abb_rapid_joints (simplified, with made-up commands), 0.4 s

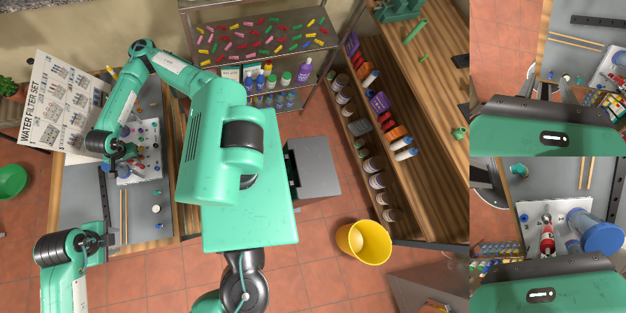R joints 75 47 -80 123 -99 95 153, 468 -178 1026, 0 0 -100, 98 20 -1, 25. L joints 93 38 -83 121 -84 96 89, 465 119 1130, 0 0 -100, 11 -99 0, 50. Torso joints 718. Base. Camera 73 113 1836, -2 -31 -95, -99 10 -1
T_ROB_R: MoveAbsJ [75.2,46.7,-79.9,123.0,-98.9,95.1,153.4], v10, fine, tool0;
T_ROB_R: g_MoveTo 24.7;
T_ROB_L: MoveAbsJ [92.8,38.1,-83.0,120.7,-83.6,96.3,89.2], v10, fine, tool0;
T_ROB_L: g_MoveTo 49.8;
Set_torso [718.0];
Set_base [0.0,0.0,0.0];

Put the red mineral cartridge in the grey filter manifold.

T_ROB_R: MoveAbsJ [74.1,46.7,-80.4,122.9,-100.4,94.0,153.3], v30, fine, tool0;
T_ROB_R: g_MoveTo 11.7;
